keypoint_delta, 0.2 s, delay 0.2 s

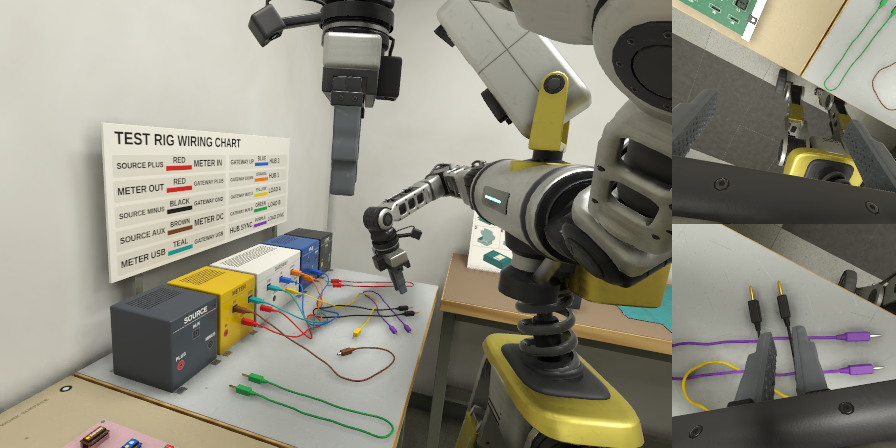R 198 366 995, 38 91 15, 35 0 -94, 16. L 12 30 394, 0 100 0, 7 0 100, 110. Base. Camera 453, 1 20 98, 100 -6 0

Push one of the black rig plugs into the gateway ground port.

R522550510500500501501500492 L500500500 B500500500
